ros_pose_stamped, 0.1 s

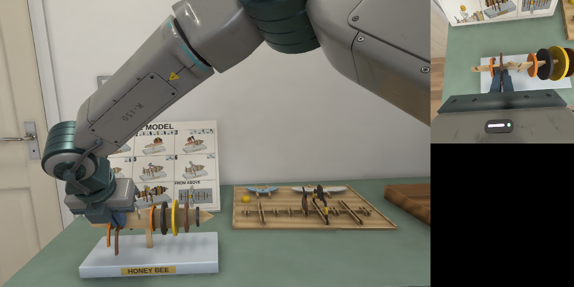R 563 471 105, 62 0 -79, 0 -100 0, 4. Base. Camera 45 264 355, 98 0 -18, -1 -100 -4
pose: {position: {x: 0.5627, y: 0.4709, z: 0.1049}, orientation: {x: -0.946, y: 0.000, z: -0.325, w: 0.001}}
gripper: {position: 0.0039}
base: {forward: 0.0000, left: 0.0000, turn_left: 0.000}

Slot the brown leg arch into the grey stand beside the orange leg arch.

pose: {position: {x: 0.5631, y: 0.4690, z: 0.1037}, orientation: {x: -0.946, y: 0.004, z: -0.325, w: -0.001}}
gripper: {position: 0.0189}
